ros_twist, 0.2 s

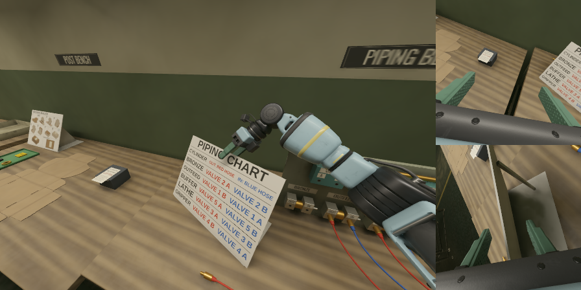R 621 -38 1100, 2 67 -74, 62 -59 -52, 61. L 360 515 1252, 83 -9 -55, -11 -99 0, 110. Base. Camera 170 0 1404, 87 0 -49, 0 -100 0

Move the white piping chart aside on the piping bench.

right_twist: {linear: {x: -0.001, y: -0.001, z: -0.002}, angular: {x: 0.00, y: 0.00, z: 0.04}}
right_gripper: {position: 0.021}
left_twist: {linear: {x: 0.000, y: 0.000, z: 0.000}, angular: {x: 0.00, y: 0.00, z: 0.00}}
left_gripper: {position: 0.110}
cmd_vel: {linear: {x: 0.000, y: 0.000}, angular: {z: 0.00}}
